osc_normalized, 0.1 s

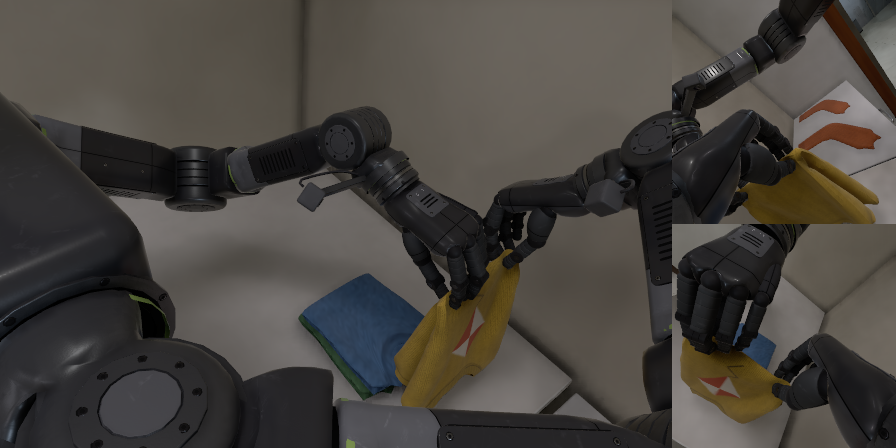R 492 -238 289, -9 0 -100, 8 100 -1, 5, tips 16 37 125, 21 56 126, 4 57 126, -13 51 122, -28 53 109. L 375 -227 291, 10 -42 -90, 7 91 -42, 4, tips 15 -36 125, 21 -56 126, 4 -55 125, -12 -49 121, -28 -51 109. Base. Camera 2 -344 682, 59 49 -64, 68 -72 8

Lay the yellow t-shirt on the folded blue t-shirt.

[-0.002, -0.017, -0.025, -0.011, 0.000, 0.000, 1.00, 0.000, 0.000, 0.000, 0.000, 0.000, 0.000, 0.000, 0.000, 0.000, 0.000, 0.000, 0.000, 0.000, 0.000, 0.000, -0.002, -0.019, -0.026, -0.009, 0.001, -0.001, 1.00, 0.000, 0.000, 0.000, 0.000, 0.000, 0.000, 0.000, 0.000, 0.000, 0.000, 0.000, 0.000, 0.000, 0.000, 0.000, 0.000, 0.000, 0.000]
